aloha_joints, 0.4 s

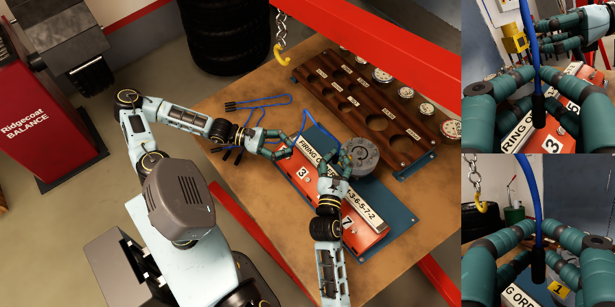R joints 29 35 -44 124 6 -27 131, 531 4 265, 75 66 5, 66 -75 -3, 3, tips 18 -9 132, 19 11 132, -19 12 131, -19 -13 131. L joints 79 88 -100 138 -110 -11 -102, 445 120 242, 60 -80 -5, -77 -57 -28, 2, tips 18 8 131, 19 -10 132, -19 -12 131, -19 13 131. Torso joints 658. Base. Camera 81 -326 1215, 19 48 -86, 83 -55 -12
[1.376, 1.532, -1.747, 2.403, -1.928, -0.194, -1.789, 0.02, 0.018, 0.008, 0.131, 0.019, -0.010, 0.132, -0.019, -0.012, 0.131, -0.019, 0.013, 0.131, 0.501, 0.614, -0.763, 2.166, 0.107, -0.472, 2.281, 0.03, 0.018, -0.009, 0.132, 0.019, 0.011, 0.132, -0.019, 0.012, 0.131, -0.019, -0.013, 0.131, 0.658, 0.000, 0.000, 0.000]

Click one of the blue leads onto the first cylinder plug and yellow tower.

[1.110, 1.412, -1.920, 2.148, -2.072, -0.884, -2.001, 0.00, 0.019, -0.027, 0.105, 0.019, 0.037, 0.087, -0.019, 0.034, 0.090, -0.019, -0.032, 0.092, 0.600, 0.431, -0.747, 2.044, 0.018, -0.688, 2.245, 0.00, 0.018, 0.028, 0.104, 0.019, -0.038, 0.086, -0.019, -0.034, 0.090, -0.019, 0.033, 0.091, 0.658, 0.000, 0.000, 0.000]
